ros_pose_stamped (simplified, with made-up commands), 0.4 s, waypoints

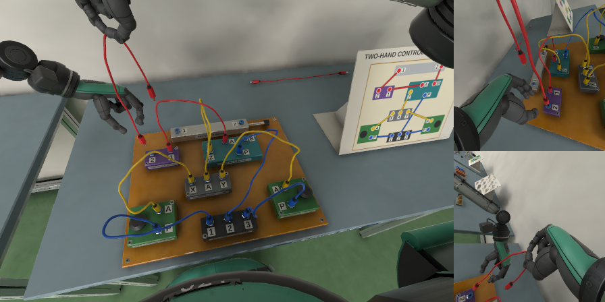R 509 112 1156, 26 30 -92, 59 70 40, 0, tips 18 39 107, 19 52 108, 7 45 63, -10 43 56, -22 42 51. L 510 154 941, -27 -19 -94, -58 81 0, 29, tips 15 -25 125, 24 -69 126, 7 -69 125, -10 -40 66, -21 -39 59. Base. Head -11 49. Camera 117 -15 1315, 57 -13 -81, -20 -98 2
right_pose: {position: {x: 0.5087, y: 0.1116, z: 1.1558}, orientation: {x: 0.334, y: 0.921, z: 0.191, w: 0.070}}
right_gripper: {position: 0.0000}
right_thumb: {thumb_x: 0.0178, thumb_y: 0.0386, thumb_z: 0.1068}
right_index: {index_x: 0.0191, index_y: 0.0515, index_z: 0.1079}
right_middle: {middle_x: 0.0065, middle_y: 0.0447, middle_z: 0.0628}
right_ring: {ring_x: -0.0100, ring_y: 0.0433, ring_z: 0.0557}
right_little: {little_x: -0.0218, little_y: 0.0417, little_z: 0.0508}
left_pose: {position: {x: 0.5099, y: 0.1545, z: 0.9408}, orientation: {x: 0.301, y: -0.939, z: 0.050, w: 0.158}}
left_gripper: {position: 0.0291}
left_thumb: {thumb_x: 0.0152, thumb_y: -0.0245, thumb_z: 0.1247}
left_index: {index_x: 0.0238, index_y: -0.0688, index_z: 0.1256}
left_middle: {middle_x: 0.0067, middle_y: -0.0685, middle_z: 0.1252}
left_ring: {ring_x: -0.0096, ring_y: -0.0398, ring_z: 0.0657}
left_little: {little_x: -0.0213, little_y: -0.0390, little_z: 0.0594}
base: {forward: 0.0000, left: 0.0000, turn_left: 0.000}
head: {pan: -0.199, tilt: 0.852}

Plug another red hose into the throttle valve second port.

right_pose: {position: {x: 0.5080, y: 0.1119, z: 1.1564}, orientation: {x: 0.334, y: 0.921, z: 0.191, w: 0.070}}
right_thumb: {thumb_x: 0.0185, thumb_y: 0.0459, thumb_z: 0.1024}
right_index: {index_x: 0.0209, index_y: 0.0452, index_z: 0.1035}
right_middle: {middle_x: 0.0065, middle_y: 0.0445, middle_z: 0.0626}
right_ring: {ring_x: -0.0101, ring_y: 0.0435, ring_z: 0.0555}
right_little: {little_x: -0.0214, little_y: 0.0414, little_z: 0.0513}
left_pose: {position: {x: 0.4810, y: 0.1341, z: 0.9201}, orientation: {x: 0.300, y: -0.939, z: 0.053, w: 0.160}}
left_gripper: {position: 0.0290}
left_ring: {ring_x: -0.0096, ring_y: -0.0398, ring_z: 0.0658}
left_little: {little_x: -0.0208, little_y: -0.0392, little_z: 0.0592}
